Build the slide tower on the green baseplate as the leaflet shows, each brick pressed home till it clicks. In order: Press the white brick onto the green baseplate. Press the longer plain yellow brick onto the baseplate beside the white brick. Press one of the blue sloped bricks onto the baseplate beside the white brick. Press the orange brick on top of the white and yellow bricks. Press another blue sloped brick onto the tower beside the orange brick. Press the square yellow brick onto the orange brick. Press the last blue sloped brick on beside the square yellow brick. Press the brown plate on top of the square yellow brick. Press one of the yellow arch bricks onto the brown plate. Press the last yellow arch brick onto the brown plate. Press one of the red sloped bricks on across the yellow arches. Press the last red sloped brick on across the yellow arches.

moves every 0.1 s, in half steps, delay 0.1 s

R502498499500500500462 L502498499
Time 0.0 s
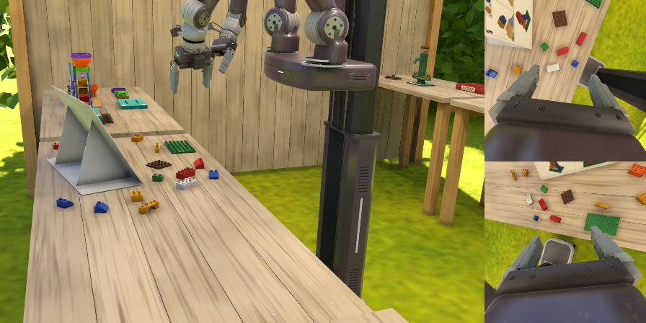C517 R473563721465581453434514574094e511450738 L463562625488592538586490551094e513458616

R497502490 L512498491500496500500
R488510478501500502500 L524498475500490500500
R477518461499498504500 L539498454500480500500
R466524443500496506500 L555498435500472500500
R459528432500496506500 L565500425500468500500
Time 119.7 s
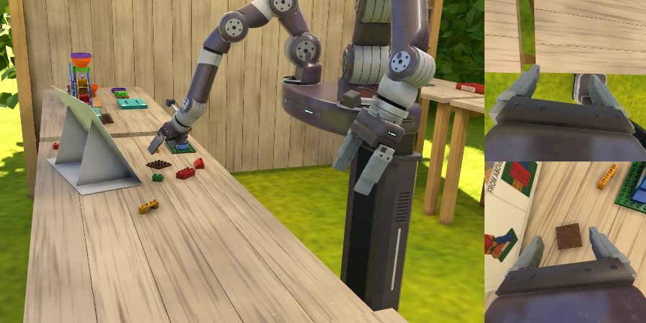C517 R432623671446574541560500580088e493519651 L554581478461592500477490597094e577473519

hold
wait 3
R492516510
R482534519
R484548517
R490550511
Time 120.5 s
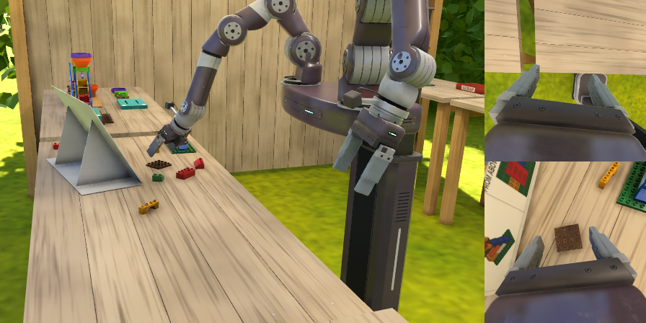C517 R431627673446574541560500580088e492523652 L554581478461592500477490597094e577473519

R497546505
R501534502
R502518501
hold
hold
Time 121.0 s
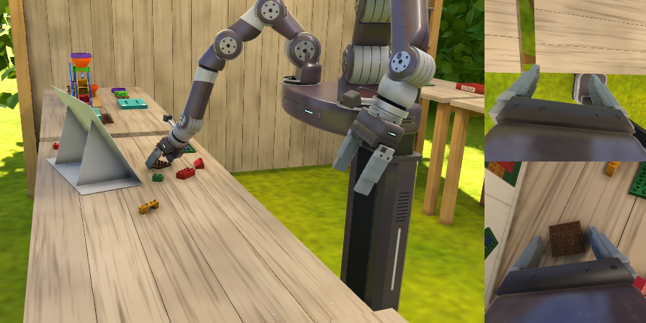C517 R429637674446574541560500580088e490532653 L554581478461592500477490597094e578473519

hold
R501498502500500500460
R501498502500500500460
R502500501500500500460
R502500501500500500490
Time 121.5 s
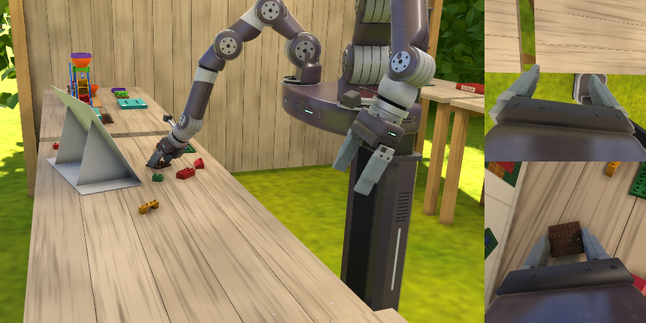C517 R429637674446574541560500580063e490532653 L554581478461592500477490597094e577473519

R502500501500500500490
R502500501500500500490
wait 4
R501480502
R501458504
R502432514500504500500
R508422529500510500500
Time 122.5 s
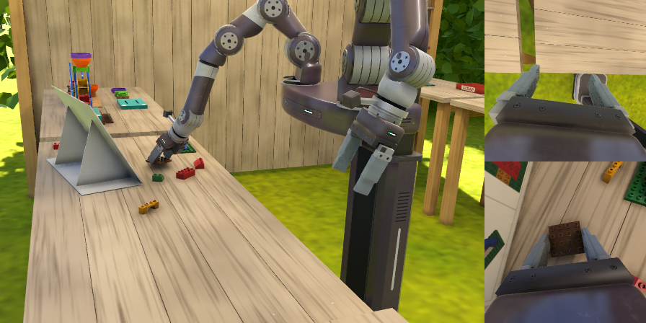C517 R429632675446574541560500580063e491529653 L554581478461592500477490597094e577473519

R514434558500518500500
R518452584500526500500
R523464600502530499500
R524468603502532499500
R524470603502532499500
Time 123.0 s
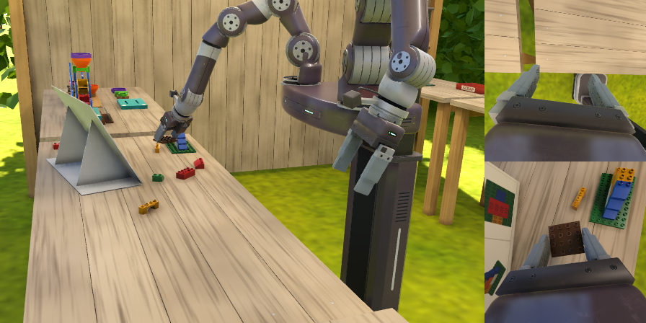C517 R434618693455574550575500567063e493515660 L554581478461592500477490597094e577473519

R523468601502532501500
R525468601501532502500
R527470600500532500500
R524478597502530499500
R520490590502528499500
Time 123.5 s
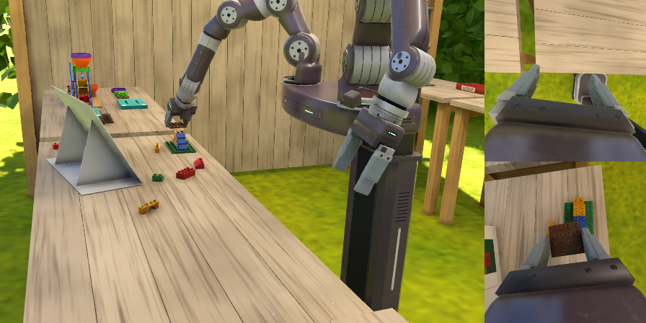C517 R439611716469574559589501546063e493510672 L554581478461592500477490597094e577473519

R512506567502518499500
R507518540500510500500
R503516518
hold
hold
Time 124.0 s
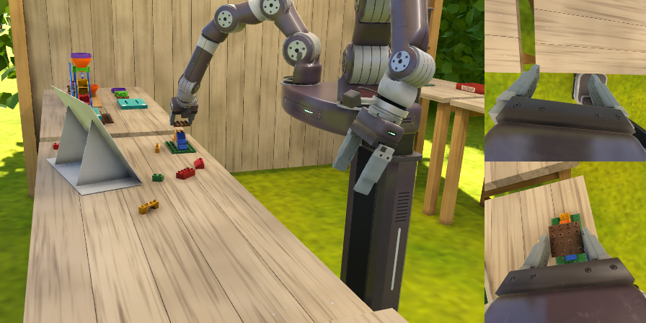C517 R441613731478574564595500533063e491513680 L554581478461592500477490597094e577473519

R500498500
hold
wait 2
R497502511
R494508524
R492514533
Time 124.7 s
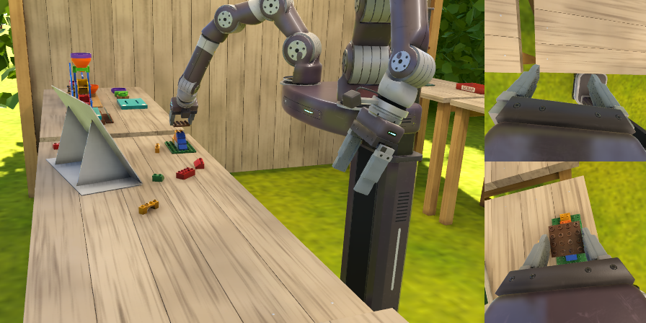C517 R441613731478574564595500533063e491514680 L554581478461592500477490597094e577473519

R491516536
R493520527
R495522514501500502500
R501520504
R502514501
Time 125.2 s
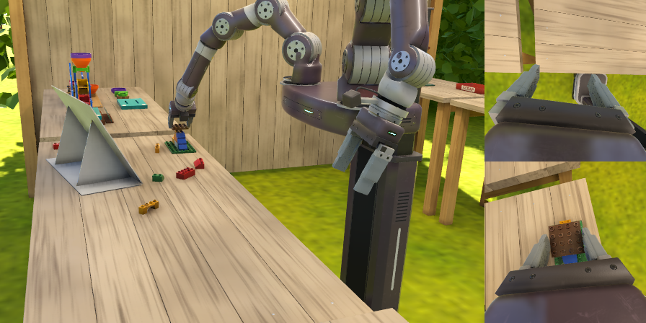C517 R439618738478574564595500533063e489520685 L554581478461592500477490597094e577473519

hold
hold
hold
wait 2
R502506499
R502512499
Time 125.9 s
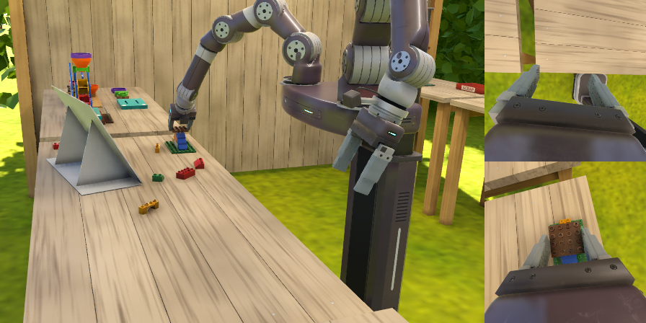C517 R439620739477574564595501533063e489522685 L554581478461592500477490597094e577473519

R502516499
R502522499498500499500
R504526501
R504528501
hold
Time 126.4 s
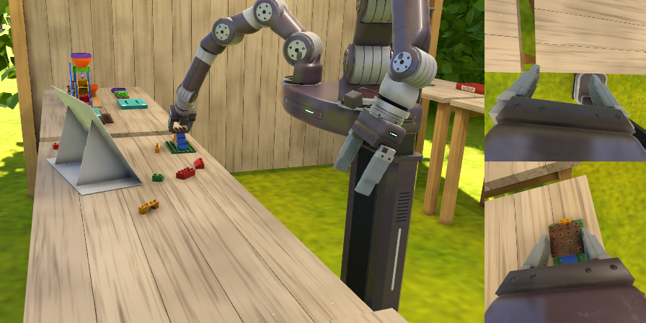C517 R439621739477573565595501532063e488524685 L555581477461592500477490597094e577473519

R504526501495500497500
hold
hold
R504514499
R502504499498500499514
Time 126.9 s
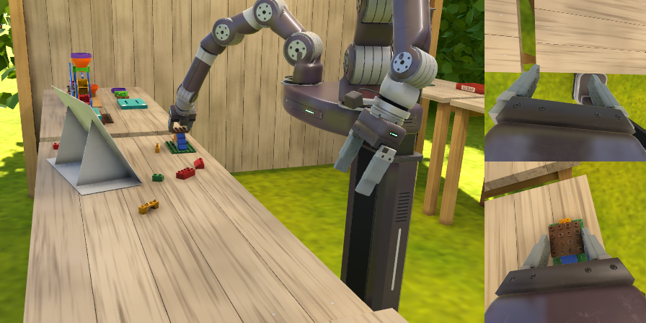C517 R439622739477573564595501532063e488524685 L555581477461592500477490597094e577473519

R502500501
hold
hold
hold
hold
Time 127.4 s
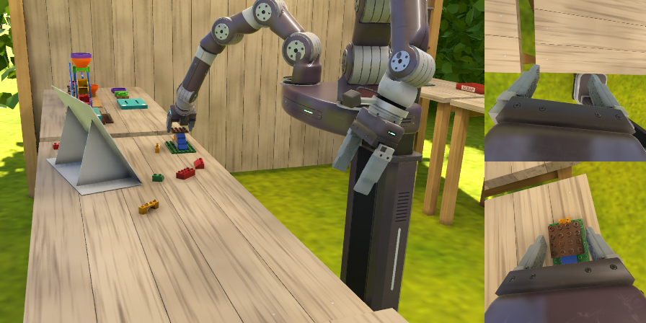C517 R439622739478574564595501532077e489523685 L554581478461592500477490597094e577473519

hold
R500480500
R497460497
R485452481502506499500
R469458463502512501463
R452480445504516501500
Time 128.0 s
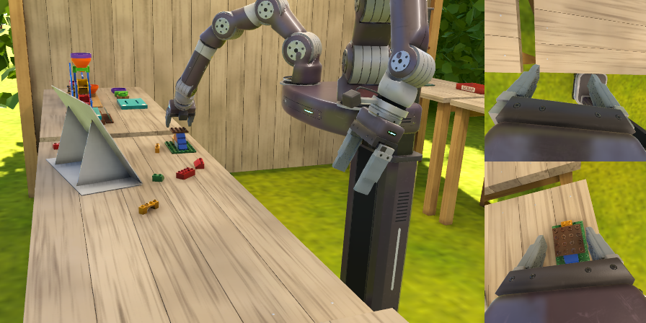C517 R437616737478573564595501531077e488518683 L554581478461592500477490597094e577473519

R442506437506518500500
R442526437506520500500
R448532446506518500500
R465534470504512501500
R484532494
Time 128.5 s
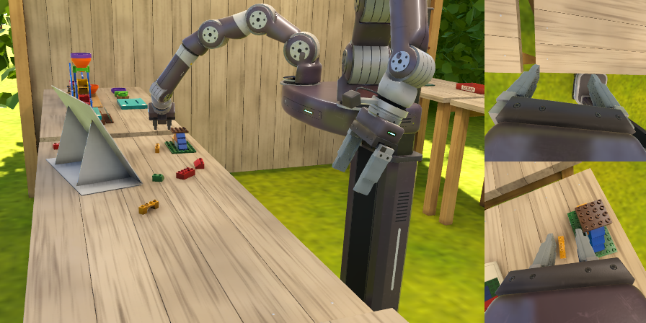C517 R425616723488570570599500517040e477527672 L554581478461592500477490597094e577473519

R495520503
hold
hold
R502498501500500500500
hold
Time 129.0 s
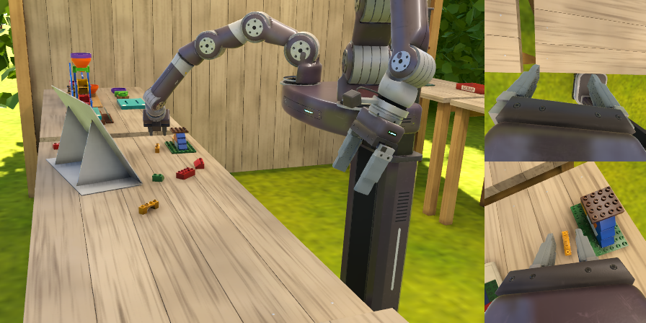C517 R421622721491569571599500513040e475534671 L554581478461592500477490597094e578473519

hold
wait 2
R496516507
R492536515
R493550514500498500500
R498550509
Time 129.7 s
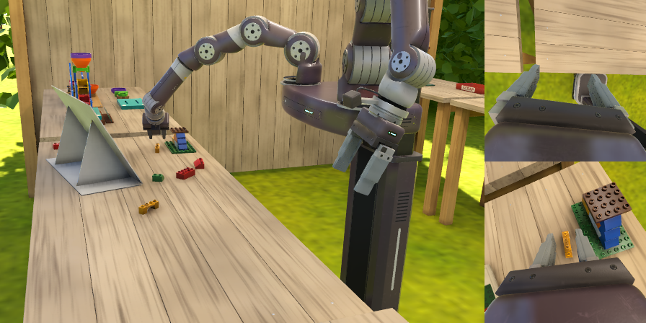C517 R420627723491569571599500513040e475539672 L554581478461592500477490597094e578473519

R501544504
R500532500
R502518499
hold
hold
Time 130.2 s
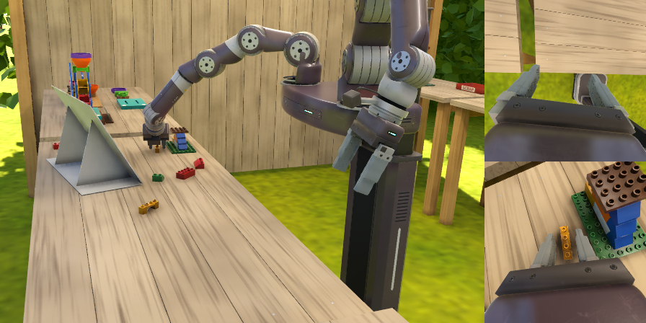C517 R419636723490569571599500514040e475549672 L554581478461592500477490597094e578473519

hold
hold
R500498500498500501460
hold
hold
hold
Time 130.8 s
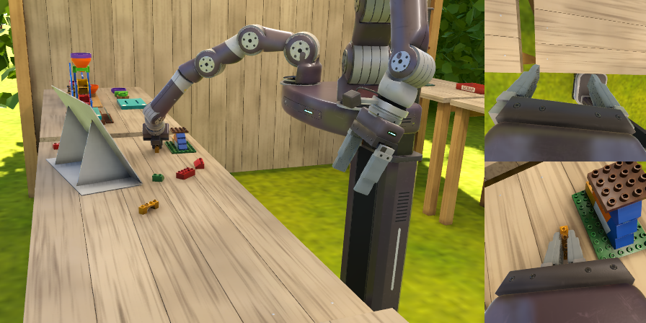C517 R419636723490570571599500514014e475549672 L554581478461592500477490597094e578473519

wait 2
R502476501
R502450501
R509422502500498500500
R518406504
R538402509500494500500
R557408514500490500500
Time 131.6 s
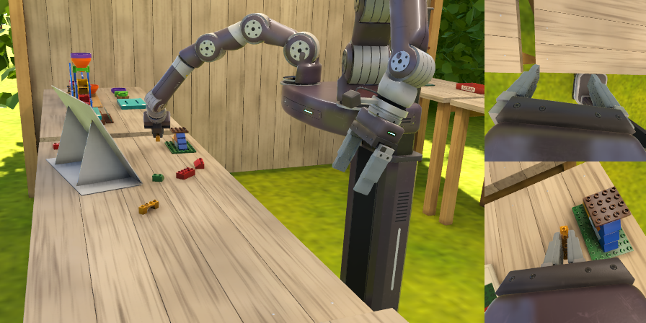C517 R421622724489570571599501515014e476533673 L554581478461592500477490597094e578473519

R576422519499488498500
R586438520499486498500
R591468521499484498500
R585498523499486498500
R558522522500490500500
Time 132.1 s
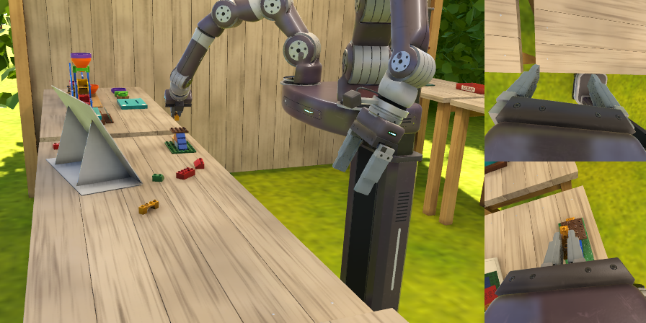C517 R439604728480570569596501528014e490508676 L554581478461592500477490597094e577473519

R527534517
R506524509
R501508502
R502500499
hold
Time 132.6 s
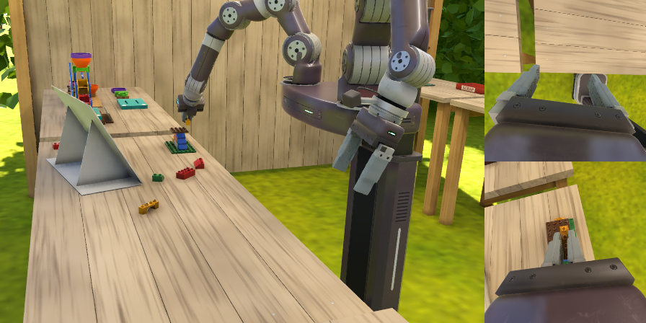C517 R447609731477570568595501532014e495511679 L554581478461592500477490597094e577473519

hold
hold
hold
R496504516
R492508531
R491512544
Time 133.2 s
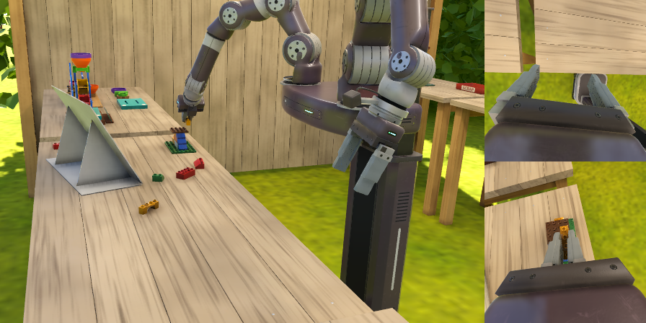C517 R447610732477570568595501532014e494511679 L554581478461592500477490597094e577473519

R490514546
R491522538
R496526522
R499522511
R501514502
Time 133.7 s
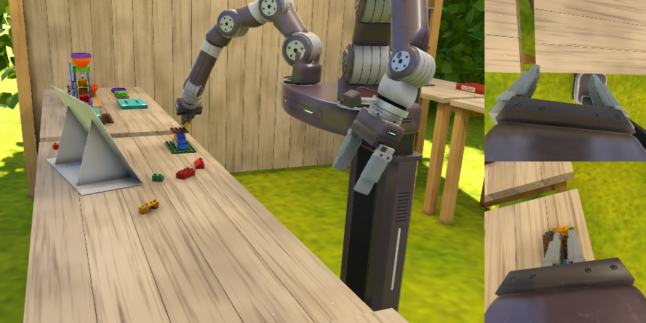C517 R444614742477570568595500532014e493518685 L554581478461592500477490597094e577473519

R502506499
hold
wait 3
R500500500
R498498499
hold
